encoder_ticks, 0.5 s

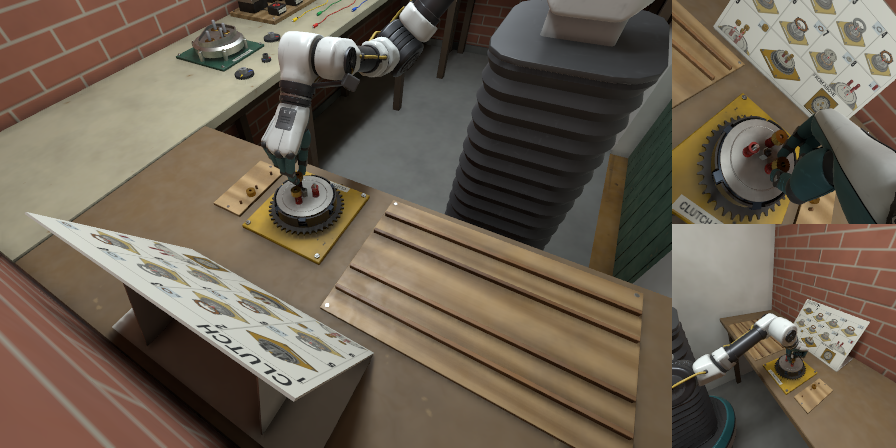R joints 17 32 98 36 -77 -3, 518 -385 88, 0 1 -100, 99 14 0, 5, tips 14 32 123, 16 60 124, 7 44 65, -10 40 58, -21 40 52. Torso joints 424. Base. Camera 917 -18 558, -53 -38 -76, -52 85 -6
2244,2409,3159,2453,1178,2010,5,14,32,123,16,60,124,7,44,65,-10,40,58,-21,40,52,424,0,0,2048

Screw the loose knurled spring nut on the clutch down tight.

2309,2183,3083,1857,1034,2581,0,18,49,117,19,43,118,7,45,63,-10,42,56,-21,42,51,424,0,0,2048
